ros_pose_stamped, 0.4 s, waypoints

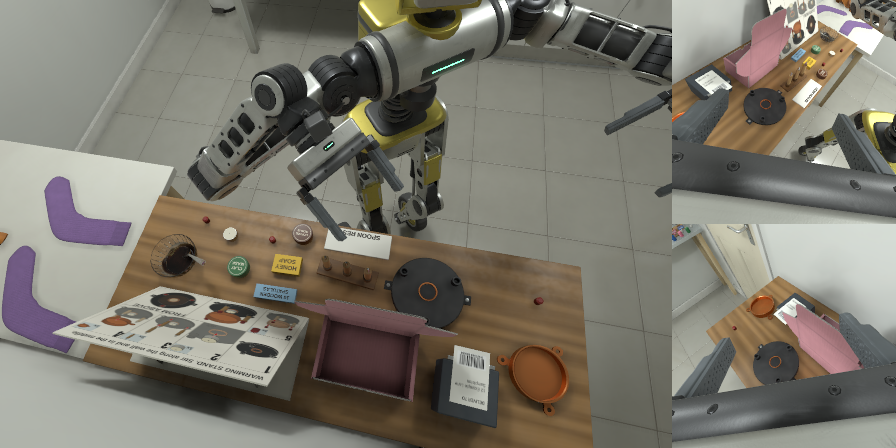R 337 -298 429, 82 24 -51, 30 -95 2, 110. L 450 107 431, -12 -86 -50, -99 13 0, 110. Base. Camera 534 -413 889, -39 12 -91, 43 90 -6
right_pose: {position: {x: 0.3369, y: -0.2981, z: 0.4287}, orientation: {x: -0.859, y: -0.135, z: -0.490, w: 0.065}}
right_gripper: {position: 0.1100}
left_pose: {position: {x: 0.4501, y: 0.1069, z: 0.4309}, orientation: {x: 0.569, y: -0.652, z: 0.330, w: 0.377}}
left_gripper: {position: 0.1100}
base: {forward: 0.0000, left: 0.0000, turn_left: 0.000}

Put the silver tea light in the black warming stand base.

right_pose: {position: {x: 0.3366, y: -0.2982, z: 0.4288}, orientation: {x: -0.859, y: -0.135, z: -0.490, w: 0.065}}
left_pose: {position: {x: 0.4495, y: 0.1062, z: 0.4308}, orientation: {x: 0.570, y: -0.652, z: 0.331, w: 0.377}}
base: {forward: 0.0001, left: 0.0000, turn_left: -0.246}
